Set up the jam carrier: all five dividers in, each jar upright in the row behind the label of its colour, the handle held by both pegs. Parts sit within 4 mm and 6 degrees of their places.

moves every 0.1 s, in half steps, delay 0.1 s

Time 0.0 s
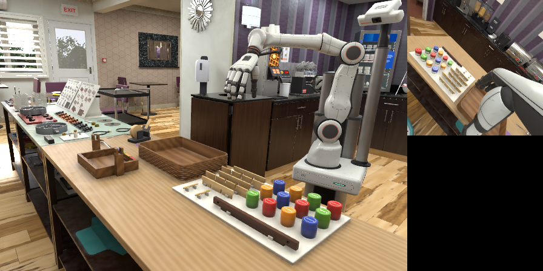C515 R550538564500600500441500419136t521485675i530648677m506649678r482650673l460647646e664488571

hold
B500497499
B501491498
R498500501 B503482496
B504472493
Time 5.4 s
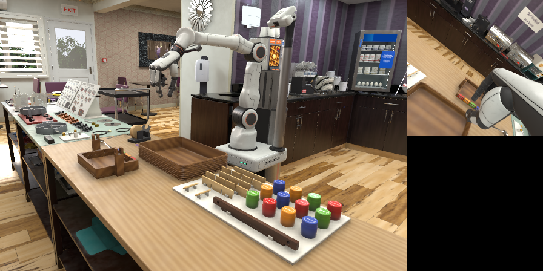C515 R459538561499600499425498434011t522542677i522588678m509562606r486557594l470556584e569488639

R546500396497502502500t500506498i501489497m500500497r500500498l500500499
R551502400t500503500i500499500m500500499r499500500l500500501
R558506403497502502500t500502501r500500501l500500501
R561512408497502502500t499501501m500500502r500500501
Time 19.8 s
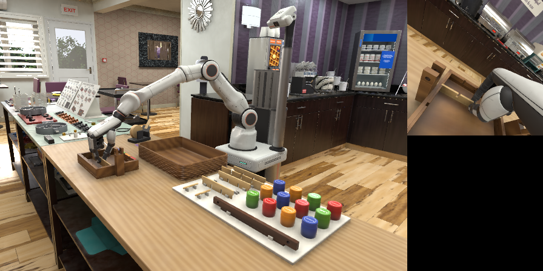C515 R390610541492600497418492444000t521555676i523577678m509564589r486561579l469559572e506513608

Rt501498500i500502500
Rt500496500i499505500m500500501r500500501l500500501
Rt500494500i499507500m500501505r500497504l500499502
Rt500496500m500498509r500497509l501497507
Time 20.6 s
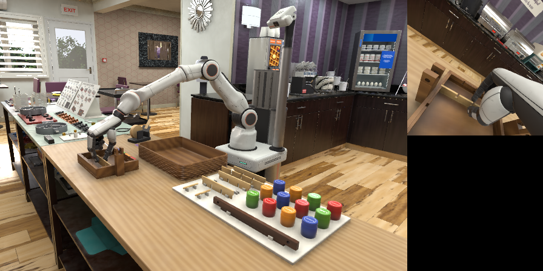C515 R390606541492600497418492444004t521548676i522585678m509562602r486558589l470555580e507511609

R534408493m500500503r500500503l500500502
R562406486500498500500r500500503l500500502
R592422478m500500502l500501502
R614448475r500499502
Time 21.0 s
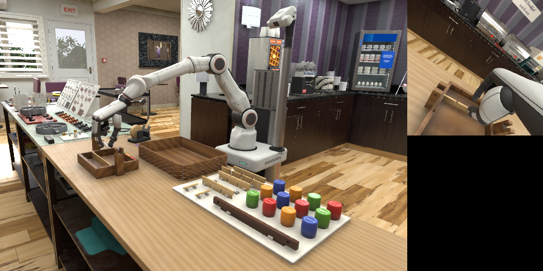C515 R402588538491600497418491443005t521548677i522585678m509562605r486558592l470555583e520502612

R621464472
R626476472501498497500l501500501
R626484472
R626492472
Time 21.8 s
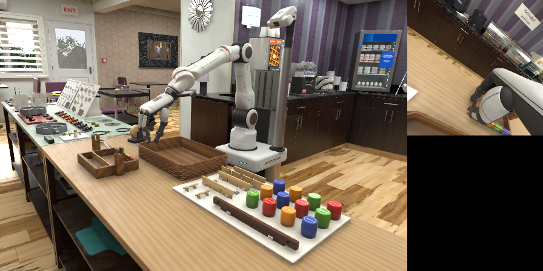C515 R456581525491599495419490442005t521548677i522585678m509562606r486557594l470555585e552489624

R628502471502498496500
R629502470
R628500471500498496500
R630502471500496496500
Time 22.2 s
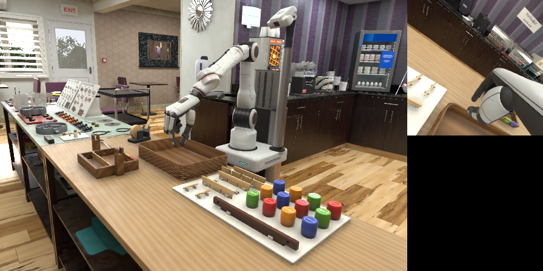C515 R484581519491599495420490441005t521548677i522585678m509562606r486557594l470555585e560488632

R626504472
R626508472
R628510471
R626518472
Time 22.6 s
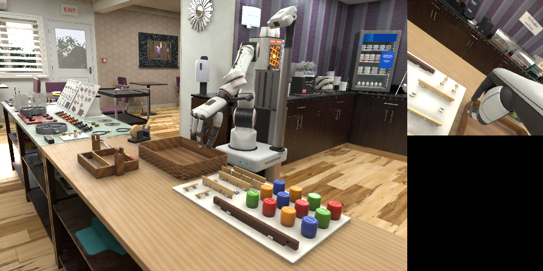C515 R511582513491599495420490441005t521548677i522585678m509562606r486557594l470555585e562488635

R624528473501496494500
R614540475
R593548480501498497500
R570558485
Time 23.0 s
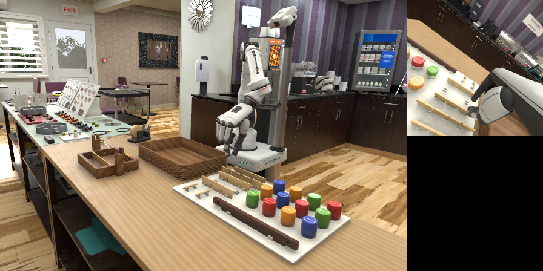C515 R535590507492600495421491440005t521548677i522585678m509562606r486557594l470555585e562488629

R544560492
R520550497
R507534500
R501518502
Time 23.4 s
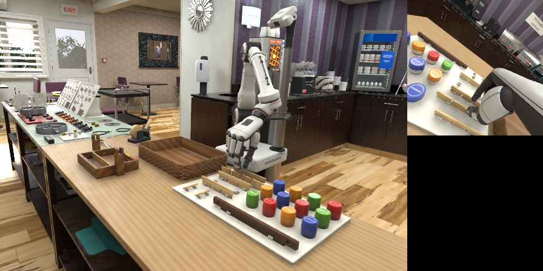C515 R541601506493600495421491439005t521548677i522585678m509562606r486557594l470555585e563488622

hold
R499500503
hold
hold
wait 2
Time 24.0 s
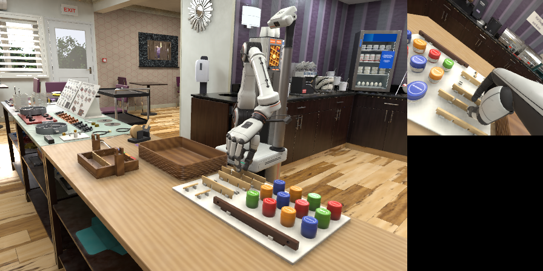C515 R542602506493600495421492439005t521548677i522585678m509562606r486557594l470555585e563489622

R497498502
hold
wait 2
R498512501
R498526501
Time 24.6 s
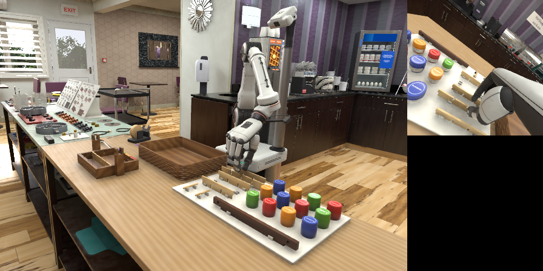C515 R541602506493600495421492439005t521548677i522585678m509562606r486557594l470555585e563489621

R499532503499500498500
R499528503t500502500
R499520503i500498500
R498510501t500504500i500497500
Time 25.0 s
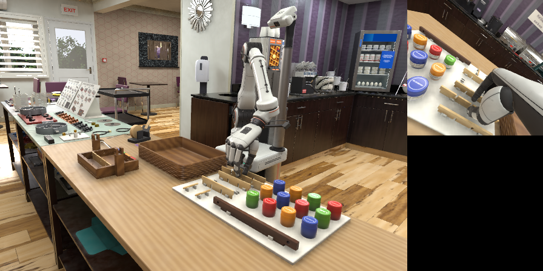C515 R541609506494600495421492439004t521549677i522585678m509562606r486557594l470555585e563489618

R499504503t500506500i500495500
R499504503t500506500i500495500
Rt500506500i501494500
Rt500506500i501494500
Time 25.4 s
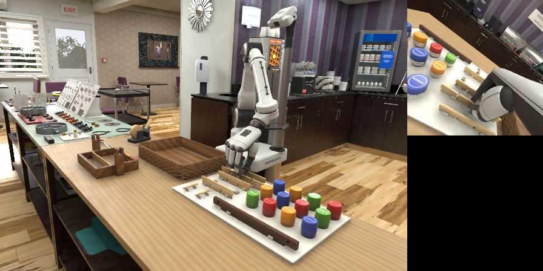C515 R541610506494600495421492439000t521555677i523580678m509562606r486557594l470555585e563489617

Rt500502499i500498499
Rt501507497i501493497m500500498r500500499l500501499
Rt501513495i502487495m500499495r500500496l500500496
R500494500t502517494i503484494l501500496
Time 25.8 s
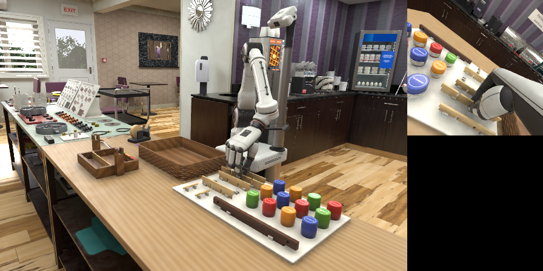C515 R541610506494600495421492439000t522557677i523578678m509562604r486557593l470556584e563489617

R500488500m500500495r500500496l501501496
R498478501m500500495r500500496l501501496
R498468501r500500496
R498460501m500500496r500501496l500501497
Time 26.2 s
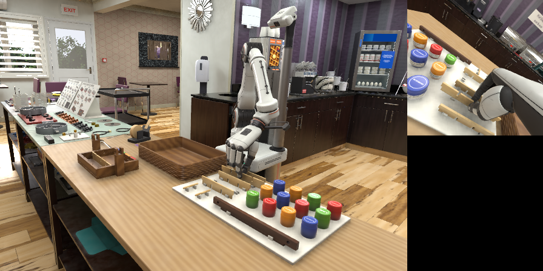C515 R541607506494600495421492439000t522557676i524577678m509561598r486557587l470556578e563489620

R499458503m500500496r499501496l500501497
R499464503
R499476503m500500496r499501497l500501497
R500486500
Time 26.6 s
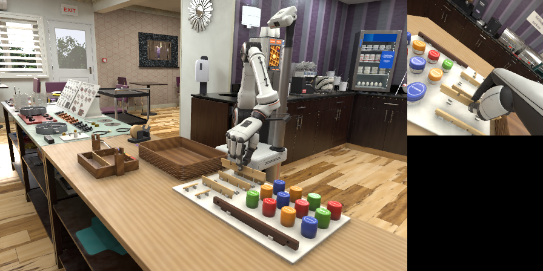C515 R541599506494600494421492439000t522557676i524577678m509561593r486557583l470558575e562488624

Rm500501497r500502498l500501498
hold
Rm500502498r500502498l500501499
R499496503
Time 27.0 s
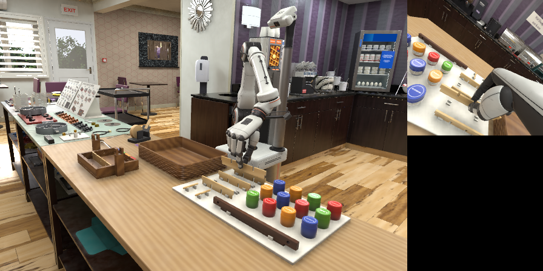C515 R541598506494600495421492439000t522557676i524577678m509563590r486559580l469559573e562488624

R499480503
R495458503
R476428507
R457412515
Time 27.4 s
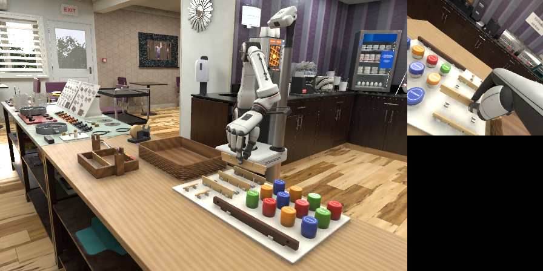C515 R539590506494600495421492439000t522557676i524577678m509564589r486560580l469559572e562488629

R429416522
R405430533
R391448537
R387464537501502502500
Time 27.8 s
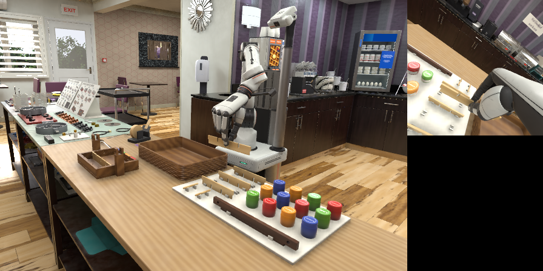C515 R520575512495600495421493439000t522557676i524577678m509564589r486560580l469559572e562488639

R383476539
R379480539499502503500
R381486540
R383492539
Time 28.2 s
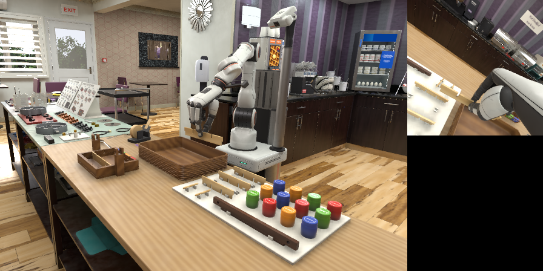C515 R495570520495600495421493439000t522557676i524577678m509564589r486560580l469559572e564488639

R380496541
R379498539499504506500
R379502539
R379502539
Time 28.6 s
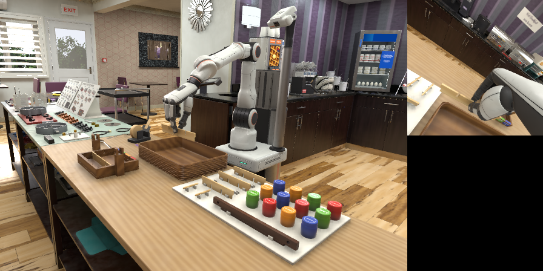C515 R469570528494600495420492440000t522557676i524577678m509564589r486560580l469559572e560488633

R380504541499502503500
R380508541
R381512540
R379516539500504504500
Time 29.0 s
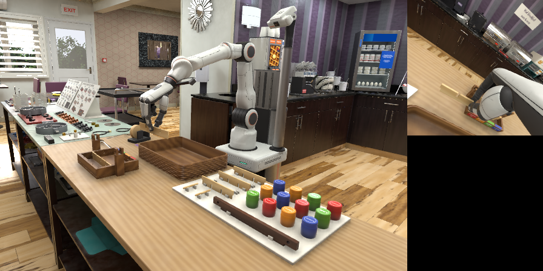C515 R442571537494600495420492441000t522557676i524577678m509564589r486560580l469559572e550489626

R381524540
R388530539
R389542538
R398552532
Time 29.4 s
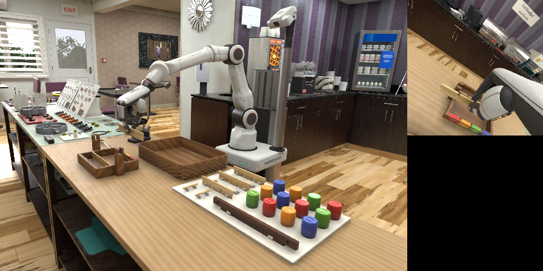C515 R417578545493600495419492441000t522557676i524577678m509564589r486560580l469559572e533494620

R414566527
R432572523498502504500
R457570515
R477562509
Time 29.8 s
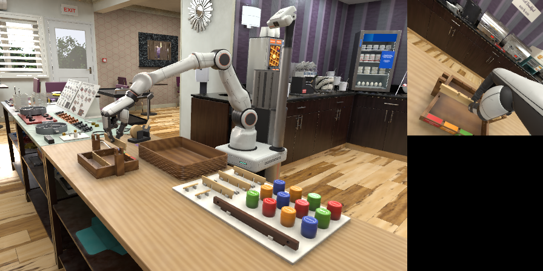C515 R401592550493600495419491442000t522557676i524577678m509564589r486560580l469559572e520500617

R494548501499502503500
R502534499
R503516498
R502504499
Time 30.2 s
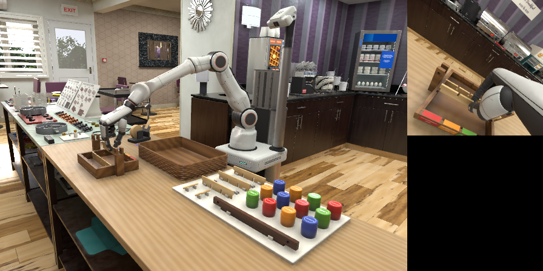C515 R400600550492600495419490443000t522557676i524577678m509564589r486560580l469559572e517502616

hold
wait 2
R503498501t503516495r499501500
R504498500
hold
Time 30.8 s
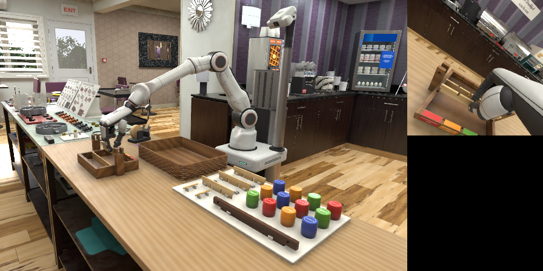C515 R400600550492600495419490443000t522557677i524577678m509564589r485561580l469560572e517502616

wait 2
R501500502
R502504503
R502508503
R503508501
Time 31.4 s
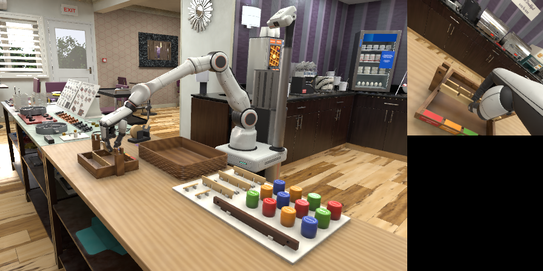C515 R400601550492600495419490443000t522558677i524577678m509564589r485561580l469559572e517502616

R503508501
R503506501
R501506502
R500506500
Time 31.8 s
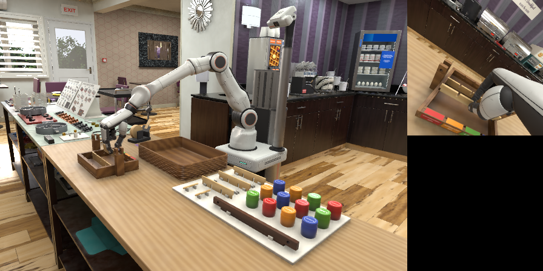C515 R400603550492600495419490443000t522558677i524577678m509564589r485561580l469559572e516502615

R501508502
R501506502
R501504502
hold
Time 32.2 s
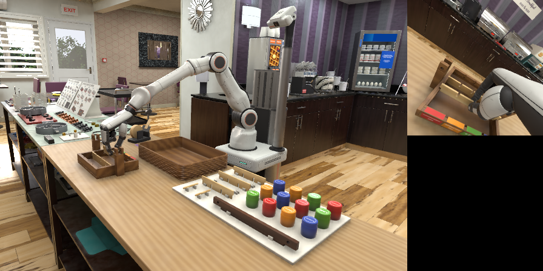C515 R400605550492600495419490443000t522558677i524577678m509564589r485561580l469559572e516503615

R503500501
hold
hold
hold
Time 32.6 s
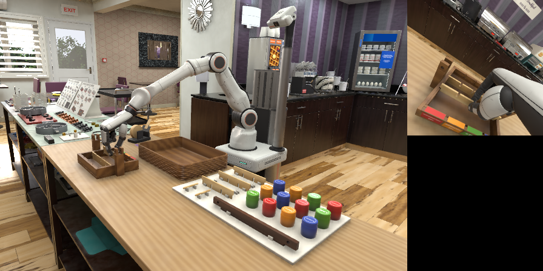C515 R400605550492600495419490443000t522558677i524577678m509564589r485561580l469559572e516503615

R502500499
R502502499
R501504502
R499504503
R498502501
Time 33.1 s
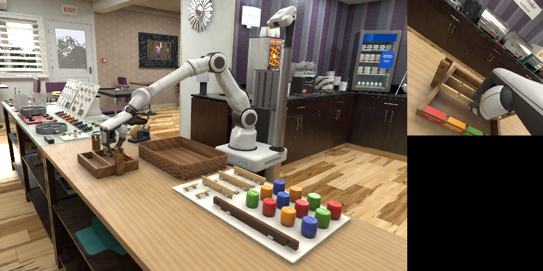C515 R400606550492600495419490443000t522558677i524577678m509564589r485561580l469559572e515503615

R500500500
R506498501
R506500501
R503500501
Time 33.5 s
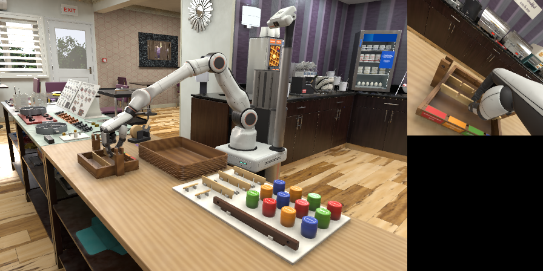C515 R400607550492600495419490443000t522558677i524577678m509564589r485561580l469559572e515503615

R500502500
hold
hold
hold
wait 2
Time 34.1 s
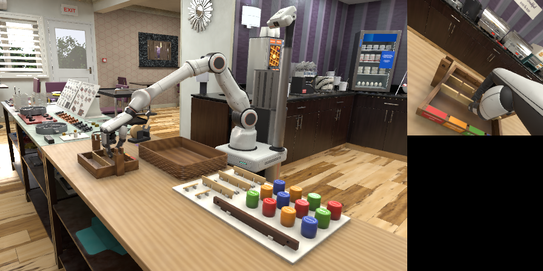C515 R400607550492600495419490443000t522558677i524577678m509564589r485561580l469559572e515503615

R501502502
R501506502
R501508502
R503508501
R503508501
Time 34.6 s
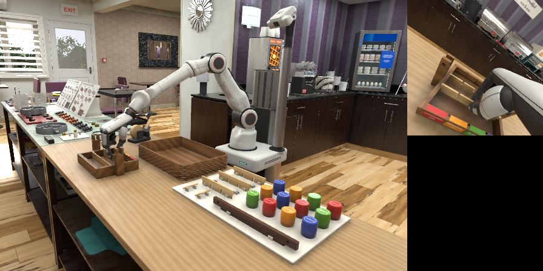C515 R400609550492600495419490443000t522558677i524577678m509564589r485561580l469559572e514504615

R503508501
hold
hold
Rt503512496i502489496
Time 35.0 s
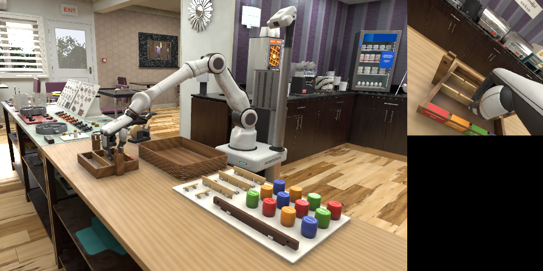C515 R400610550492600495419490443000t522558677i524577678m509564589r485561580l469559572e514504614

R501498502t501504499i500496499
Rt500499500i500501500
Rt500499500i500501500
Rt500498500i500502500
Rt500498500
Rt500493500i499505500m500499502r500499502l500499502
Rt500493500i499506500m500500503r500498506
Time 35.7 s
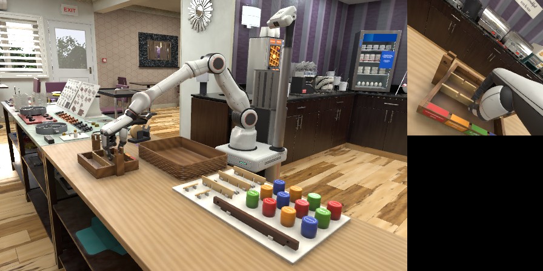C515 R400610550492600495419490443000t522554677i523580678m509564589r485561580l469559572e514504614

Rm500498510r500498505l501497507
Ri499502500m500499506r500498510l502496506
R500492500m499499509l501498507
R500474500m499500507r500499506l501500505
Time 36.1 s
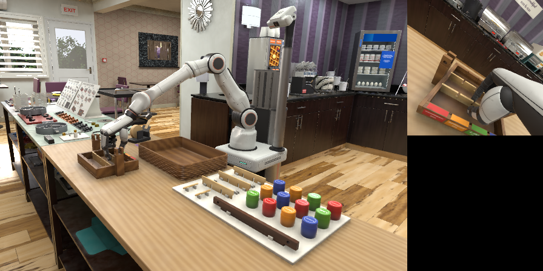C515 R400610550492600495419490443005t522548677i522586678m510562597r486557589l469555580e514504615

R504448500m499500507r500500503l501500503
R513416494l501500502
R530404484
R558412469499500498500
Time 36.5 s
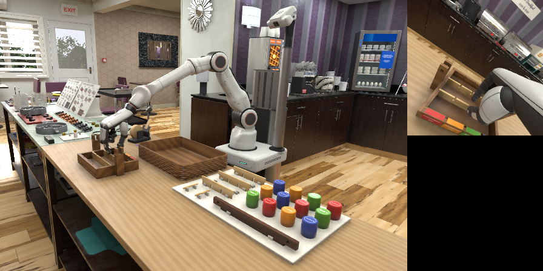C515 R402597549491599494419490443004t522548677i522586678m509562605r486557594l470555584e521500616

R582434454
R599452444500498496500
R604470440500498496500
R606482439498500497500
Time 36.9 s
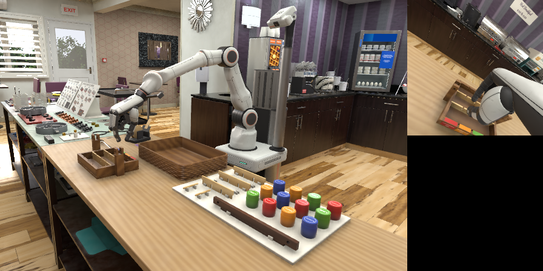C515 R420584539493599493419490443004t522548677i522585678m509562605r486557594l470555584e535493618

R609488437498500497500
R609494440499498494500
R609498440499498494500
R610500439497498495500
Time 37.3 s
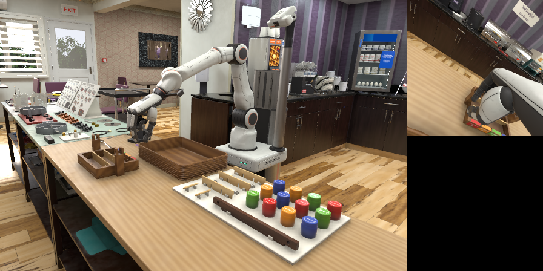C515 R443582525494599492419491443004t522548677i522585678m509562605r486557594l470555584e545490620

R610498439497498495500
R608498438
R606500439497498495500
R607502441
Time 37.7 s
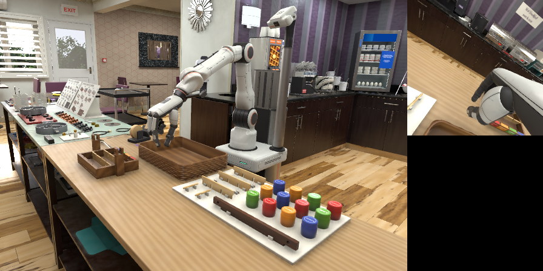C515 R467582511496599490419491443004t522548677i522585678m509562605r486557594l470555584e552489621

R607502441497500495500
R606508439497500495500
R606514439497498495500
R604522440
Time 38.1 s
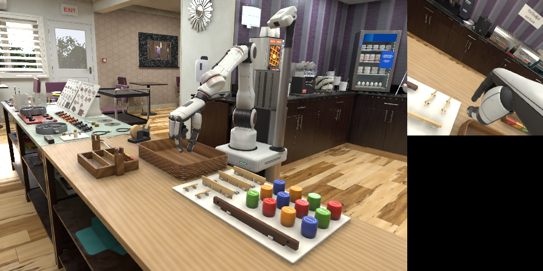C515 R490583498498599488418491443004t522548677i522585678m509562605r486557594l470555584e555489618

R599530446497498495500
R585544455
R563550466
R542554477
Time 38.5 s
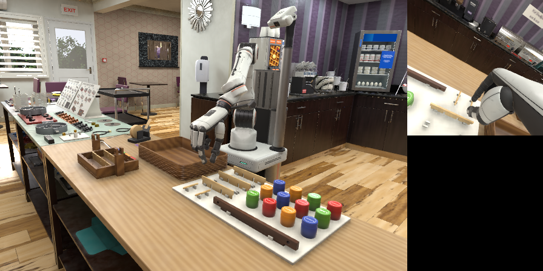C515 R511591487500599487419492442004t522548677i522585678m509562605r486557594l470555584e556491610

R523550488
R509538499498500497500
R502524503
R499510503
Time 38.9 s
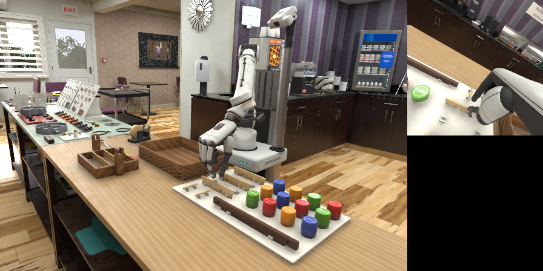C515 R516601484501599486418493443004t522548677i522585678m509562605r486557594l470555584e556493606

hold
hold
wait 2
R498498504
R496496505
